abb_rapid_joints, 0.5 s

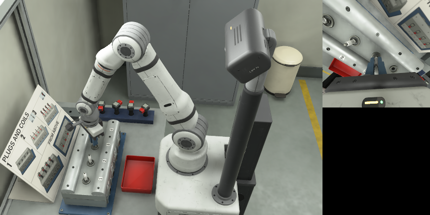R joints 13 26 129 0 24 124, 450 -87 151, 0 0 -100, 69 -73 0, 9. Torso joints 605. Base. Camera 131 856 1341, 3 -70 -71, -100 -7 2
MoveAbsJ [12.5,26.5,129.1,-0.1,24.4,124.1], vmax, fine, tool0;
g_MoveTo 9.2;
Set_torso [604.7];
Set_base [0.0,0.0,0.0];

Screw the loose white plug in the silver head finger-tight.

MoveAbsJ [12.6,26.5,129.1,0.0,24.4,164.5], vmax, fine, tool0;
g_MoveTo 24.2;
Set_base [0.1,0.0,0.0];
